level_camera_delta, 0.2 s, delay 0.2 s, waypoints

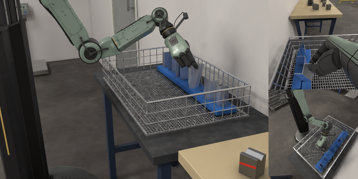R 243 458 1441, 55 83 10, -2 13 -99, 0, tips 19 49 148, 23 65 150, 8 54 77, -13 51 68. Base. Camera 644, -1 36 93, 100 4 0

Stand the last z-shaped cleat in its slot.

R521519526513487483501t503515494i502485494m500500500r500500500 B500500500
